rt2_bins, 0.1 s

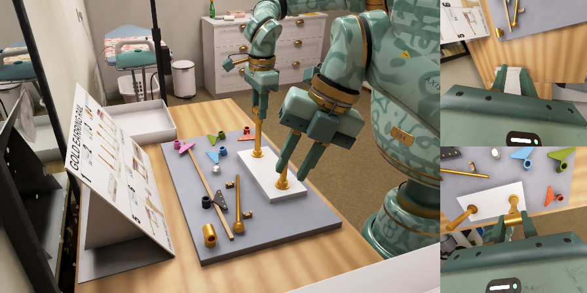R 368 -265 1016, 1 0 -100, -3 -100 0, 31. L 481 89 1085, 32 -11 -94, -83 45 -34, 27. Base. Camera 732 465 1387, -28 -81 -51, -94 34 -2

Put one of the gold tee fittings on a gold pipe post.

0 127 127 127 128 128 128 202 128 128 128 128 128 128 193 128 128 128
